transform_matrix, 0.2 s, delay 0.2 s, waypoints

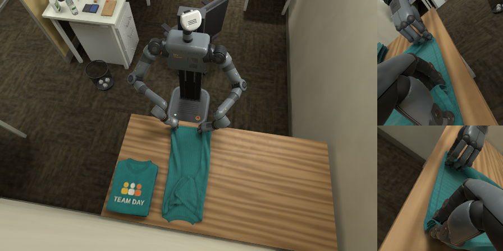R 500 -27 27, 0 0 -100, 14 99 0, 1, tips 17 34 124, 24 51 125, 6 51 125, -13 48 121. L 493 204 23, 0 -6 -100, -13 99 -6, 44, tips 17 -17 123, 26 -77 125, 6 -77 125, -15 -77 121. Base. Camera 1164 199 1557, -41 -7 -91, -17 99 0
right matrix: -0.991 0.136 -0.001 0.500 0.136 0.991 0.000 -0.027 0.001 0.000 -1.000 0.027; gripper: 0.001; thumb: 0.017 0.034 0.124; index: 0.024 0.051 0.125; middle: 0.006 0.051 0.125; ring: -0.013 0.048 0.121
left matrix: -0.992 -0.128 0.002 0.493 -0.127 0.990 -0.056 0.204 0.005 -0.055 -0.998 0.023; gripper: 0.044; thumb: 0.017 -0.017 0.123; index: 0.026 -0.077 0.125; middle: 0.006 -0.077 0.125; ring: -0.015 -0.077 0.121
base: 0.000 0.000 0.000

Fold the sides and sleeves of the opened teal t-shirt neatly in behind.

right matrix: -0.991 0.137 -0.005 0.499 0.137 0.991 0.007 -0.027 0.006 0.006 -1.000 0.027; gripper: 0.000; thumb: 0.022 0.072 0.107; index: 0.022 0.029 0.114; middle: 0.006 0.040 0.119; ring: -0.013 0.047 0.121
left matrix: -0.992 -0.128 0.009 0.494 -0.128 0.990 -0.053 0.207 -0.002 -0.054 -0.999 0.022; gripper: 0.070; thumb: 0.017 0.000 0.123; index: 0.027 -0.087 0.125; middle: 0.006 -0.087 0.125; ring: -0.016 -0.088 0.121
